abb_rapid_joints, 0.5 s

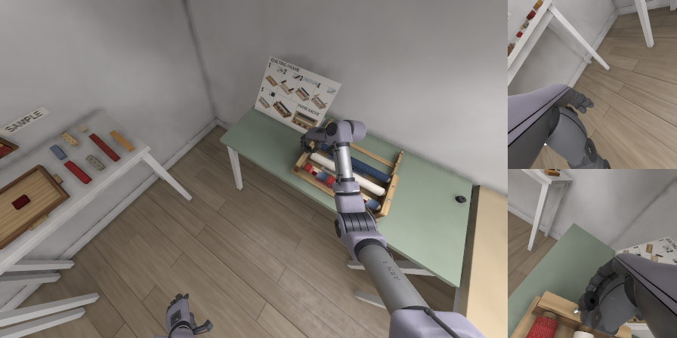R joints 36 16 76 36 -83 -37, 636 -332 946, 0 0 -100, 81 58 0, 26, tips 14 26 124, 22 67 125, 5 67 125, -12 42 56, -28 40 50. L joints -57 17 129 163 58 -134, 84 265 753, -25 5 -97, -87 -45 20, 96, tips 15 12 123, 26 -105 124, 5 -106 125, -16 -106 122, -40 -102 103. Torso joints 503. Base. Camera 224 -10 1597, 47 -7 -88, -16 -99 0
T_ROB_R: MoveAbsJ [36.1,15.8,75.5,36.4,-82.6,-36.8], vmax, fine, tool0;
T_ROB_R: g_MoveTo 25.8;
T_ROB_R: Set_thumb [13.8,26.2,124.0];
T_ROB_R: Set_index [22.3,67.1,125.4];
T_ROB_R: Set_middle [5.0,66.9,124.8];
T_ROB_R: Set_ring [-11.7,42.5,56.0];
T_ROB_R: Set_little [-27.7,40.1,50.4];
T_ROB_L: MoveAbsJ [-57.3,17.0,128.8,163.5,57.8,-133.6], vmax, fine, tool0;
T_ROB_L: g_MoveTo 96.0;
T_ROB_L: Set_thumb [15.0,12.0,123.1];
T_ROB_L: Set_index [25.9,-105.4,124.4];
T_ROB_L: Set_middle [5.0,-106.2,125.3];
T_ROB_L: Set_ring [-16.1,-106.4,121.7];
T_ROB_L: Set_little [-39.7,-102.0,103.2];
Set_torso [502.6];
Set_base [0.0,0.0,0.0];

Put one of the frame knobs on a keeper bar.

T_ROB_R: MoveAbsJ [35.3,15.6,74.4,36.1,-80.6,-37.9], vmax, fine, tool0;
T_ROB_R: g_MoveTo 11.0;
T_ROB_R: Set_thumb [16.0,48.1,117.2];
T_ROB_R: Set_index [21.3,55.1,122.2];
T_ROB_R: Set_middle [5.0,56.9,120.8];
T_ROB_R: Set_ring [-11.6,42.1,56.1];
T_ROB_R: Set_little [-27.5,40.2,50.4];
Set_base [-0.1,-0.1,0.0];
